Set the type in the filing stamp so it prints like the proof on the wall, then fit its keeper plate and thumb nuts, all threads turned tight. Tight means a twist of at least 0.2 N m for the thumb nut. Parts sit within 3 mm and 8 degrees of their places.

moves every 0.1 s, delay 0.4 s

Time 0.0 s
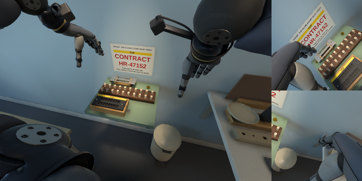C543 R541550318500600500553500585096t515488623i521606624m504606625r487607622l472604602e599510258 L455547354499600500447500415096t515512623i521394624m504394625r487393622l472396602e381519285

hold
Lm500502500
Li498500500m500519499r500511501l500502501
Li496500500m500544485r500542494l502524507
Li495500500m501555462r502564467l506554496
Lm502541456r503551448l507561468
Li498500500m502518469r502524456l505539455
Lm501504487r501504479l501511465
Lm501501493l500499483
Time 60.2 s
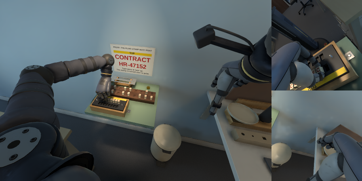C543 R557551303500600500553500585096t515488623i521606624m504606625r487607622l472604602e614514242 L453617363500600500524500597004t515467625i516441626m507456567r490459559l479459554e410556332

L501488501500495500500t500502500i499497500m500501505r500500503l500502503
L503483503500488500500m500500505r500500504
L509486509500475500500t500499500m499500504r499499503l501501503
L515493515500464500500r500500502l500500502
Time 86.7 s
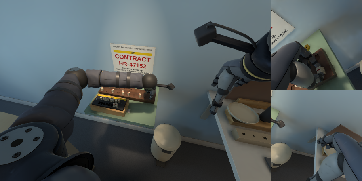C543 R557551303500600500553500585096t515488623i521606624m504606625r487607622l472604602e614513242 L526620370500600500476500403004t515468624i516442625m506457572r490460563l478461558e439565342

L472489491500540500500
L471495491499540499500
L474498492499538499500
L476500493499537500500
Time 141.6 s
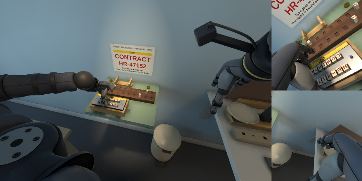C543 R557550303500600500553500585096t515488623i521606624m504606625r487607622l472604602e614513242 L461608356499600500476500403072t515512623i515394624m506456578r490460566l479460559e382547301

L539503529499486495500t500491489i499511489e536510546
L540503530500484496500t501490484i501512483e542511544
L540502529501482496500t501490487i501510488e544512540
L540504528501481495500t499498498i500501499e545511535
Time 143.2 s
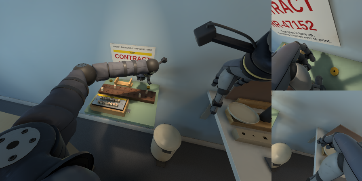C543 R557550303500600500553500585096t515488623i521606624m504606625r487607622l472604602e614513242 L521613399517598511555500416022t516479606i517428607m506457574r490460566l479461559e450561344

L500525500
L500513499
hold
L499500500
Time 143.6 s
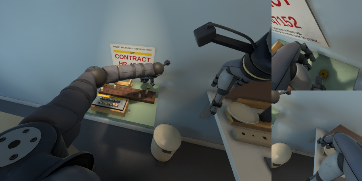C543 R557551303500600500553500585096t515488623i521606624m504606625r487607622l472604602e614513242 L525622403516598512559500419023t516479606i517427607m506457574r490460566l479461560e458565344

hold
L500502500
L500509499
L499514499
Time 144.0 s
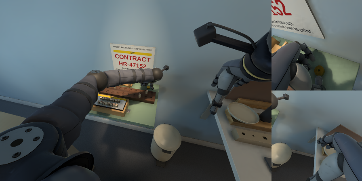C543 R557551303500600500553500585096t515488623i521606624m504606625r487607622l472604602e614513242 L525628402517598513558500419023t516480606i516426608m506457574r490460566l479461560e458569343

L499511500
L500506500
hold
hold
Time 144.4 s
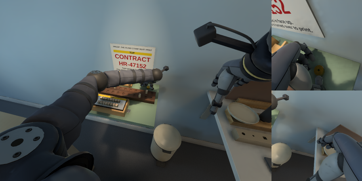C543 R557551303500600500553500585096t515488623i521606624m504606625r487607622l472604602e614513242 L525630402517598512558500419023t516480606i516426608m506457574r490460566l479461560e459570343

Lt500499500i500502500
Lt501495500i501505500
hold
Li501505500
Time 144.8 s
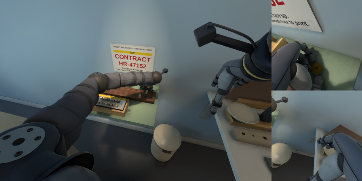C543 R557551303500600500553500585096t515488623i521606624m504606625r487607622l472604602e614513242 L524633402517598513558500419023t516480606i516426608m506457574r490460566l479461560e459571342

Li500505500
Lt500499500i500505500
Lt500498500i500505500
Lt500497500i500505500
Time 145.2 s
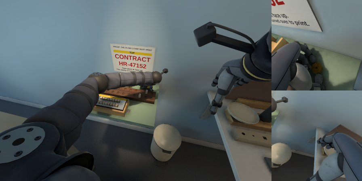C543 R557551303500600500553500585096t515488623i521606624m504606625r487607622l472604602e614513242 L525633402517598512558500419017t517476606i517431607m506457574r490460566l479461560e459571342

Lt500496500i500505500
Lt500499500i500501499
Lt500498499i500503498m500500498r500500498l500500499
Lt501495498i501505497m500500497r500500497l501500497
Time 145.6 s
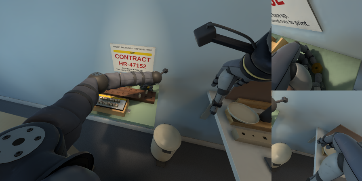C543 R557551303500600500553500585096t515488623i521606624m504606625r487607622l472604602e614513242 L525633402517598512558500419012t517474606i518436608m506457574r490460566l479461560e459571342

Li501506497m500500497
Lt500494498i501507497m500500497r500500497
Lm500500497r500500497l501500498
Lm500500497l500500498
Lm500500497r500500497l500500498
